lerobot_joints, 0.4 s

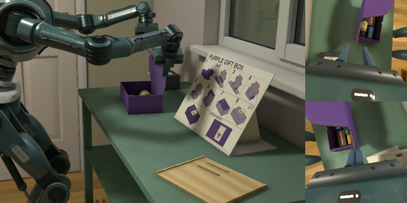R joints 74 33 -65 62 101 -83 -66, 593 -159 182, 1 56 -83, 100 0 1, 2. L joints 72 34 -50 61 94 -95 -66, 591 203 223, 1 -56 -83, -100 -1 -1, 40. Torso joints 367. Base. Camera 205 -1876 581, 19 94 -28, 98 -19 2
{"right_j1.pos": 74.4, "right_j2.pos": 32.9, "right_j3.pos": -64.5, "right_j4.pos": 61.5, "right_j5.pos": 101.4, "right_j6.pos": -83.2, "right_j7.pos": -65.5, "right_grip.pos": 2, "left_j1.pos": 72.4, "left_j2.pos": 33.6, "left_j3.pos": -49.8, "left_j4.pos": 60.6, "left_j5.pos": 93.6, "left_j6.pos": -94.8, "left_j7.pos": -66.0, "left_grip.pos": 36, "t1.pos": 367.5, "forward.pos": 0.0, "left.pos": 0.0, "turn_left.pos": 0.0}

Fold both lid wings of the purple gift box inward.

{"right_j1.pos": 74.5, "right_j2.pos": 32.9, "right_j3.pos": -64.5, "right_j4.pos": 61.5, "right_j5.pos": 101.4, "right_j6.pos": -83.3, "right_j7.pos": -65.5, "right_grip.pos": 0, "left_j1.pos": 69.2, "left_j2.pos": 30.5, "left_j3.pos": -50.6, "left_j4.pos": 61.6, "left_j5.pos": 91.9, "left_j6.pos": -91.0, "left_j7.pos": -64.2, "left_grip.pos": 25, "t1.pos": 367.5, "forward.pos": 0.0, "left.pos": -0.1, "turn_left.pos": 0.0}
